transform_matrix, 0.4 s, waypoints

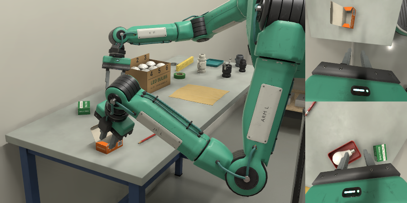R 649 -246 110, 1 38 -92, 93 33 15, 46. L 534 231 109, 33 -36 -87, -79 40 -47, 30. Base. Camera 211 1255 631, 17 -92 -35, -98 -18 0
right matrix: -0.358 0.934 0.011 0.649 0.864 0.327 0.384 -0.246 0.355 0.147 -0.923 0.110; gripper: 0.046
left matrix: -0.519 -0.788 0.332 0.534 -0.841 0.401 -0.363 0.231 0.153 -0.468 -0.871 0.109; gripper: 0.030
base: 0.000 0.000 0.000

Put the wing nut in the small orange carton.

right matrix: -0.599 0.800 -0.025 0.693 0.790 0.596 0.144 -0.353 0.130 0.067 -0.989 0.099; gripper: 0.042
left matrix: -0.519 -0.788 0.331 0.534 -0.841 0.401 -0.363 0.232 0.153 -0.467 -0.871 0.109
